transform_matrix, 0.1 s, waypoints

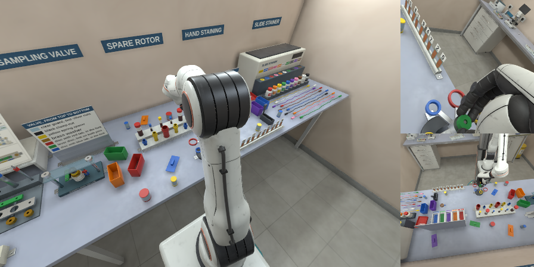R 465 -195 135, 0 0 -100, -84 -55 0, 18, tips 17 48 175, 34 85 177, 9 88 178, -14 61 79, -31 60 72. Base. Head -32 45. Camera 11 113 702, 60 -37 -70, -52 -85 0
matrix: 0.550 -0.835 0.002 0.465 -0.835 -0.550 -0.005 -0.195 0.005 0.001 -1.000 0.135; gripper: 0.018; thumb: 0.017 0.048 0.175; index: 0.034 0.085 0.177; middle: 0.009 0.088 0.178; ring: -0.014 0.061 0.079; little: -0.031 0.060 0.072
base: 0.000 0.000 0.000
head: -0.551 0.781

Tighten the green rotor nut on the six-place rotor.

matrix: 0.428 -0.904 -0.002 0.465 -0.904 -0.428 0.008 -0.194 -0.008 -0.001 -1.000 0.134; gripper: 0.003; thumb: 0.029 0.075 0.166; index: 0.031 0.074 0.174; middle: 0.008 0.070 0.170; ring: -0.014 0.062 0.079; little: -0.030 0.059 0.073
head: -0.542 0.780
